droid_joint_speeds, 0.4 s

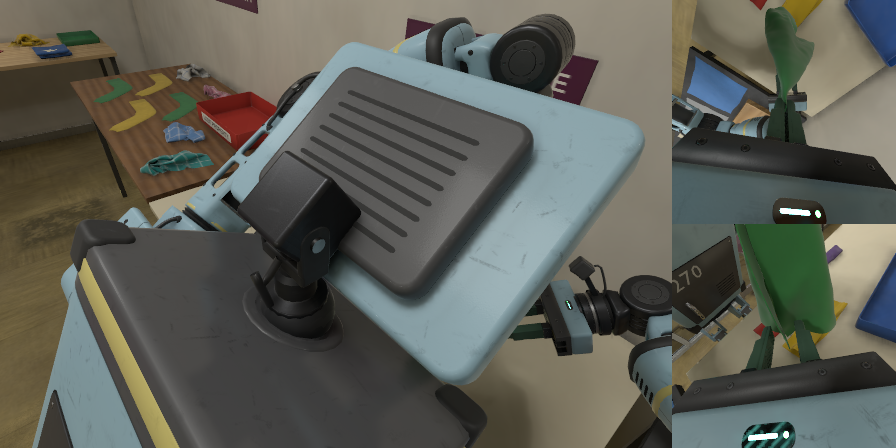R joints 109 36 -76 82 145 -88 -83, 473 -83 201, -59 70 -41, 77 64 0, 29. L joints 150 6 -75 76 114 -101 -170, 456 -51 411, 8 -19 -98, 93 37 0, 2. Torso joints 363. Base. Camera 0 -194 714, 53 58 -62, 75 -66 2

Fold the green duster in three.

[0.00, 0.00, 0.00, 0.00, 0.00, 0.00, 0.00, 0.85, 0.00, 0.00, 0.00, 0.00, 0.00, 0.00, 0.00, 0.97, 0.000, 0.000, 0.000, 0.000]
